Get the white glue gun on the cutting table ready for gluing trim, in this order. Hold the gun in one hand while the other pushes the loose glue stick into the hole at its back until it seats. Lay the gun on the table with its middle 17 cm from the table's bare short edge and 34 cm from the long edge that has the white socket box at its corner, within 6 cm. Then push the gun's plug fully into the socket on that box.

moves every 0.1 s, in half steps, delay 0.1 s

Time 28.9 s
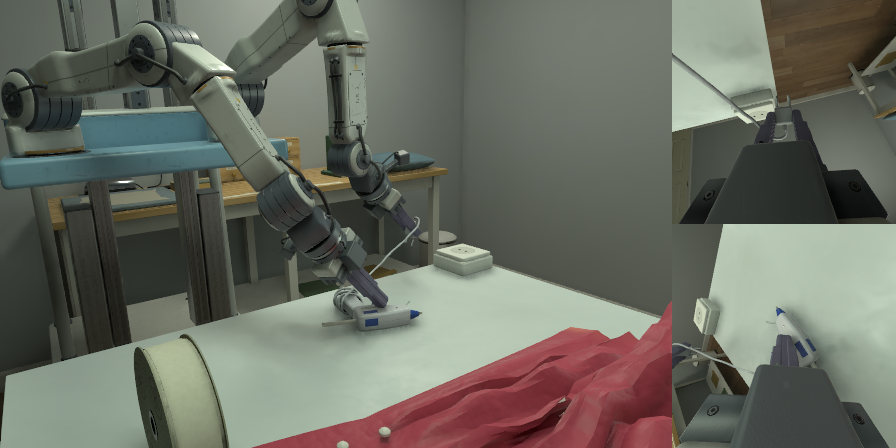C513 R518581442556576534458561433000e438479445 L545567510556567550446484583025e502452486

L608482508495506473500
L603488507493506474500
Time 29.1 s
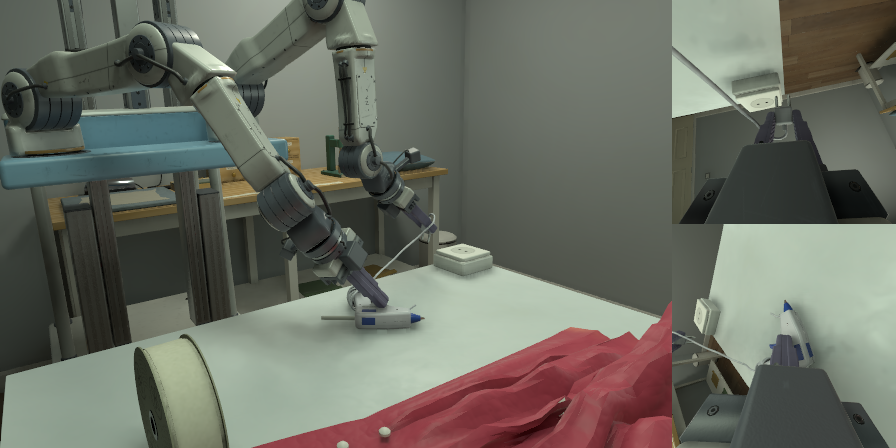C513 R518581442556576534458561433000e438479445 L554566511561563548446489584025e505454489

R494512501 L590494505493504476500
R494502501 L565508502494502483500
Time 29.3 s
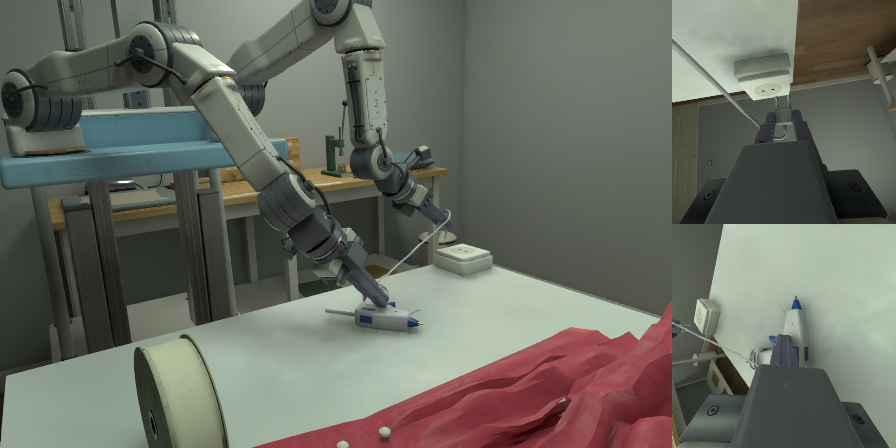C513 R518581442556576534457561433000e438479445 L562565511567559546447494585025e508456491

R494488501 L539520499495502489500
R496476500 L517524497
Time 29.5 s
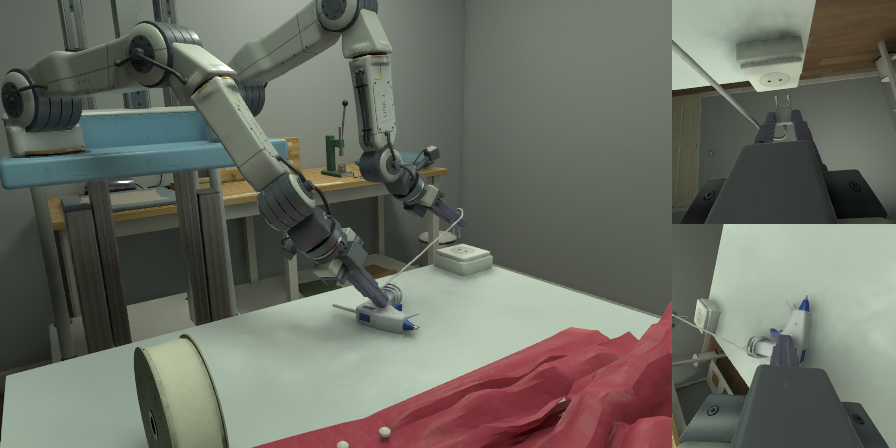C513 R518581442555576534457561433000e438478445 L567565511570557544447498585025e510458492

R500466500 L505522497
R500472500
